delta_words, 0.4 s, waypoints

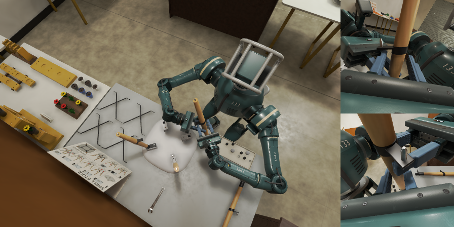R 129 965 333, 93 14 -33, -32 -10 -94, 26. L 119 919 341, -22 8 97, 95 -20 23, 46. Base. Camera 2003, -5 91 40, 100 6 0

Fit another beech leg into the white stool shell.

R up 1 tipaway 0 close 26 L right 2 up 1 near 10 tipaway 0 open 4
